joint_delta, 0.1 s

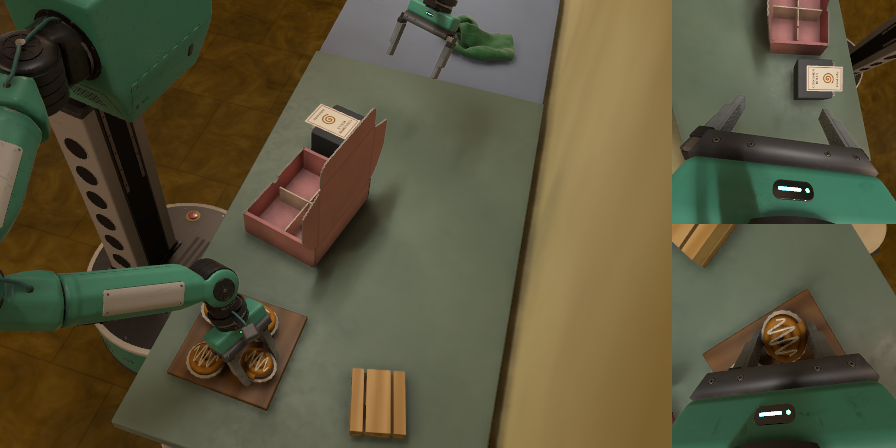R joints 81 64 -115 114 -141 56 88, 553 -365 33, 45 -11 -88, -25 -97 -1, 63. L joints 49 57 -33 99 101 -102 114, 545 335 253, -12 -49 -86, -97 23 0, 110. Torso joints 697. Base. Camera 861 -762 1113, -24 56 -79, 89 45 4

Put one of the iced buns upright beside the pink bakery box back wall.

R516511508516519515484499 B500500500
